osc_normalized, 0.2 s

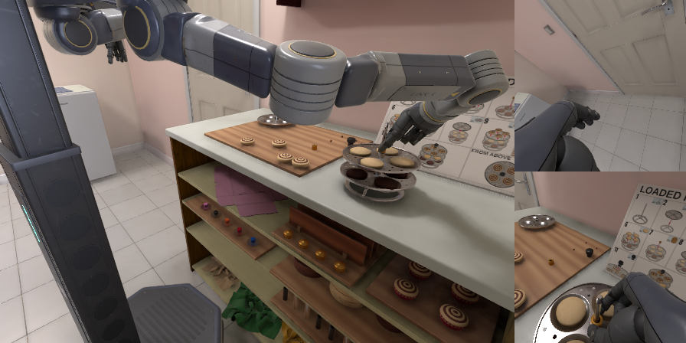R 430 -550 1002, -9 50 -86, 99 17 0, 4, tips 16 34 124, 16 61 125, 7 45 63, -10 43 56, -22 42 50. L 335 503 1167, 0 0 -100, -79 -61 0, 96, tips 15 12 123, 21 -106 124, 4 -106 125, -13 -107 122, -28 -104 102. Base. Camera -237 -687 1230, 70 56 -44, 62 -78 -1

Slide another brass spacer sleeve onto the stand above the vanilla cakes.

[0.000, 0.000, 0.000, 0.000, 0.000, 0.000, 1.00, -0.007, -0.031, 0.009, -0.003, 0.029, 0.010, 0.000, 0.000, 0.000, 0.000, 0.000, 0.000, 0.000, 0.000, 0.000, 0.000, 0.000, 0.000, 0.000, 0.000, 0.000, -1.00, 0.000, 0.000, 0.000, 0.000, 0.000, 0.000, 0.000, 0.000, 0.000, 0.000, 0.000, 0.000, 0.000, 0.000, 0.000, 0.000, 0.000, 0.000]
